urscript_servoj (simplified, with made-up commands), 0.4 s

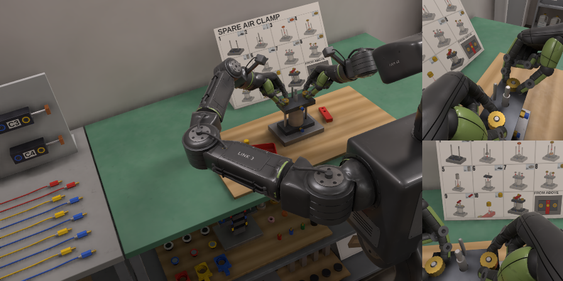R joints 100 40 -95 118 49 -65 124, 523 -39 151, 23 57 -79, 93 -35 1, 9, tips 16 30 124, 16 64 125, 6 45 63, -10 43 56, -22 42 51. L joints 90 34 -83 75 126 -62 -1, 526 44 151, -45 -42 -79, -68 73 0, 10, tips 16 -30 124, 15 -64 125, 6 -45 62, -10 -43 56, -22 -42 51. Torso joints 366. Base. Camera -442 588 910, 75 -22 -63, -38 -92 -12
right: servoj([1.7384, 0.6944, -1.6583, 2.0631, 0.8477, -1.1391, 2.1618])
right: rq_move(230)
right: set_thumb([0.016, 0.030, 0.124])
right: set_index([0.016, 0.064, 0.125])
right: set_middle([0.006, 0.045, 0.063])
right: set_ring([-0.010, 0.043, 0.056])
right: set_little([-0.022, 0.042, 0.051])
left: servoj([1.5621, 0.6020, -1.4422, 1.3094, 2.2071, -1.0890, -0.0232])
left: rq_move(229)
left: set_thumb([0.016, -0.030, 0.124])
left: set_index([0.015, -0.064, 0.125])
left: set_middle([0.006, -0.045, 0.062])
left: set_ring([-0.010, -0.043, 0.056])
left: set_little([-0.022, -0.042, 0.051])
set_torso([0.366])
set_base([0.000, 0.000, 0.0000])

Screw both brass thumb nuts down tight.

right: servoj([1.7377, 0.6846, -1.6569, 2.0644, 0.8399, -1.1673, 2.1891])
right: rq_move(255)
right: set_thumb([0.021, 0.055, 0.115])
right: set_index([0.019, 0.042, 0.117])
right: set_little([-0.021, 0.042, 0.051])
left: servoj([1.5564, 0.5857, -1.4328, 1.2791, 2.2211, -1.1214, -0.0604])
left: rq_move(255)
left: set_thumb([0.014, -0.054, 0.115])
left: set_index([0.019, -0.040, 0.116])
left: set_little([-0.021, -0.041, 0.052])
set_base([0.000, 0.000, 0.0001])
